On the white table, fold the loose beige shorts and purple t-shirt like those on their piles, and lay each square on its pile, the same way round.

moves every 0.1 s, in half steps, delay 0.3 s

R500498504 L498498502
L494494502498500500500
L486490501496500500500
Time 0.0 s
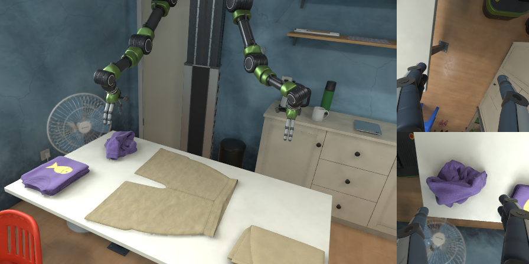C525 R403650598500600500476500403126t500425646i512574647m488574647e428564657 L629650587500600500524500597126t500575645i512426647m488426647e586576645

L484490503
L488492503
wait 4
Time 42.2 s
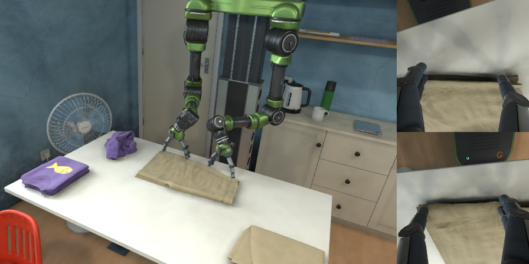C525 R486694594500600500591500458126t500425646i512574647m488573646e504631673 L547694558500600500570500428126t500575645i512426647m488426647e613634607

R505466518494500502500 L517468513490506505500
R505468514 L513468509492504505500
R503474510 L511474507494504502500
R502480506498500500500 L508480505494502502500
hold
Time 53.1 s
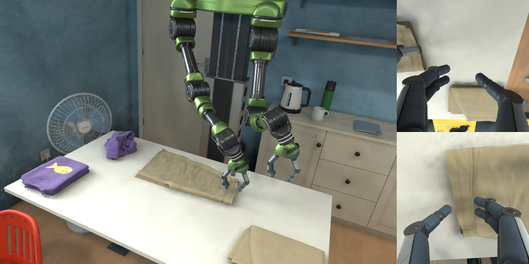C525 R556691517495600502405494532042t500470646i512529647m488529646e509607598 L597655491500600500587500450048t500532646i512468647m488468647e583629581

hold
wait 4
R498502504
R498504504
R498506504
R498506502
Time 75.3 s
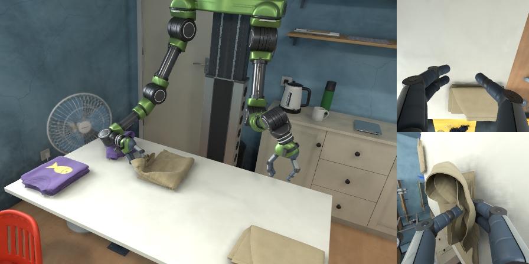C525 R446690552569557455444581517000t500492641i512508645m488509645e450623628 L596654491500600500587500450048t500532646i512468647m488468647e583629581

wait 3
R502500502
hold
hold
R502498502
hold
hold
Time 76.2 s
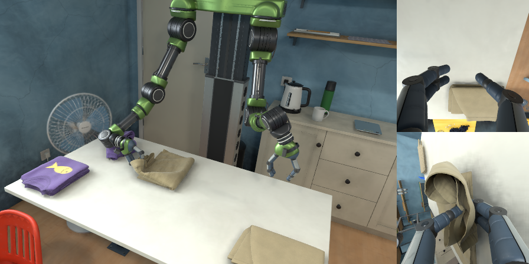C525 R446691552569557455444581516000t500492641i512508645m488509645e449622627 L596654491500600500587500450048t500532646i512468647m488468647e583629581

R500496504t500516492
R500494504t500507496i500494496m500492496
Rt500489502i500511500m500509500
R498492504t500477504i500522502m500521502
Rt500474504i500524502m500523501
R496492504500502500500m500516501
R496492504t500493500i500507500m500507500
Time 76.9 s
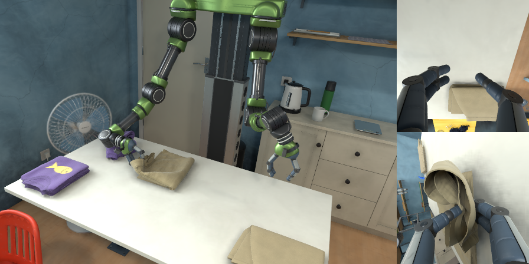C525 R446690553569557455444581516016t500483643i512517645m488517645e450623628 L596654491500600500587500450048t500532646i512468647m488468647e583629581

R496492506t500499500
R494492506
R492492507
R490490507502500502500
R486488507502500504500
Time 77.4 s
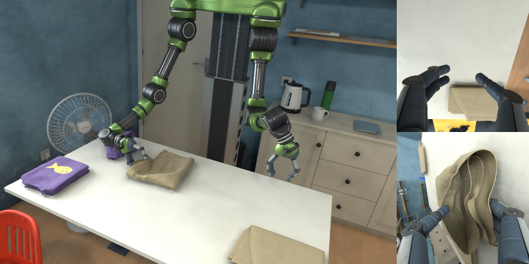C525 R445689553569557455444581517048t500467645i512532646m488532646e451624630 L596654491500600500587500450048t500532646i512468647m488468647e583629581

R483486509505500508500
R477484510505502510500
R475482510507502512500
R475480510507502514500
R479478510507502514500
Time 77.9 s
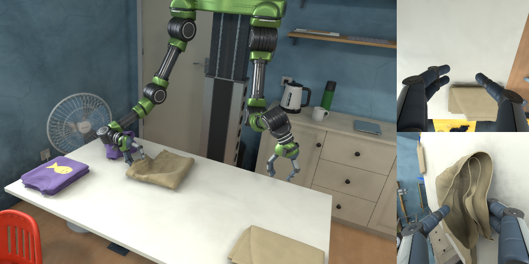C525 R443687554567559456442580518048t500467645i512532646m488532646e451624631 L596654491500600500587500450048t500532646i512468647m488468647e583629581

R485474509507502516500
R492472507509502519500
R500470504512502525500
R504466502514502529500
R504462502514502529500
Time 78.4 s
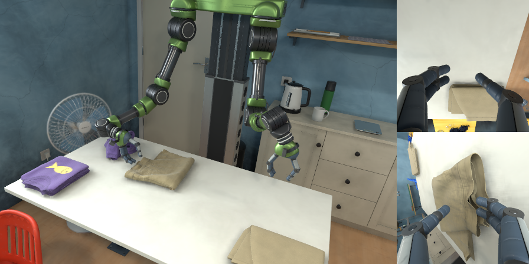C525 R438683556560569458434572524048t500467645i512532646m488532646e455627635 L596654491500600500587500450048t500532646i512468647m488468647e583629581

R504460504514502529500
R504458502514502529500
R504456502514502531500
R504454502514502529500
R504466502510502521500
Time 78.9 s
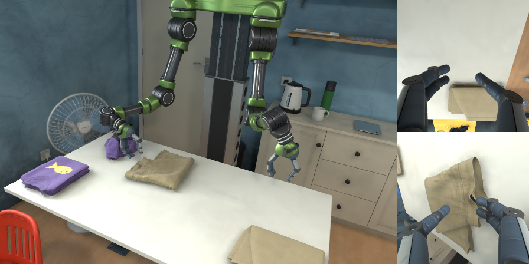C525 R438676556544583465422554531048t500467645i512532646m488532646e463630640 L596654491500600500587500450048t500532646i512468647m488468647e583629581

hold
R500492502502500504500
hold
hold
R500500502
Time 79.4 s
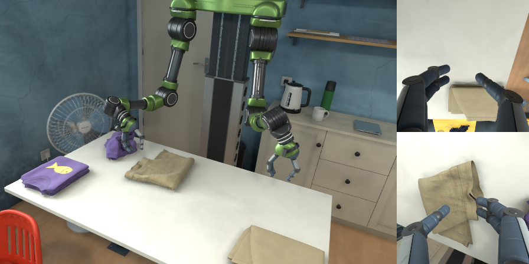C525 R438671557531590471416541535048t500467645i512532646m488532646e466631641 L596654491500600500587500450048t500532646i512468647m488468647e583629581

hold
hold
R502500502
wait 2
R506500502t500498500i500501500m500502500 L492500503t500502500i500498500m500499500
R512500503500500502500 L484502505
R521500507502500504500 L471504508500498500500t500502500
R527498508502498506500i500501500 L461504511m500499500
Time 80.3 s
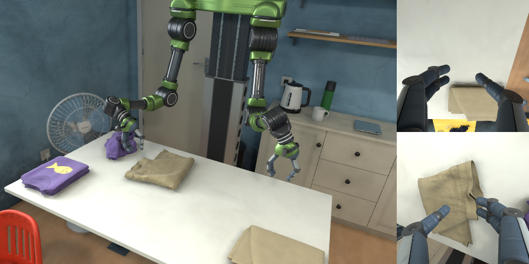C525 R438671556531590471416540535049t500467645i512532646m488532646e466631641 L596654491500600500587500450048t500533646i512468647m488468647e583629581

R537498511504498506500 L449506514500496502500
R545498511504498506500 L437508517
R553500514505498508500 L425512519502496502500
R559500514505498510500 L415514522502496502500
R563500516507498510500 L409514523502496502500
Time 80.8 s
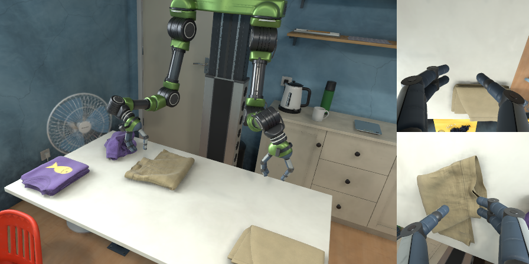C525 R443671558529592473414537535051t500465645i512533646m488534646e469632643 L589655492500600500587500451051t500534646i512467647m488467647e581629582

R563500516507498512500 L405516523502496504500
R563500516507498510500 L405516523500496504500
R561502516507498512500 L407518523500496504500
R561502514505498510500 L407518523500496504500
R559502514507498510500 L407518523502494504500
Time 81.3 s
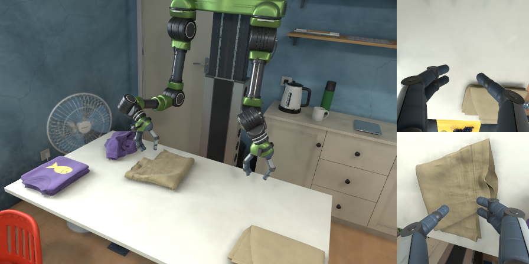C525 R455671560523595477411530536051t500465645i512533646m488534646e476633648 L572659497498600501589502454051t500534646i512467647m488467647e577630584

R557502514505498510500 L407518523
R557502514507498510500 L407518523502496504500
R557504512507498512500 L410520525502496504500
R555504512507498512500 L410520525
R553504512505498512500 L410522525500494502500
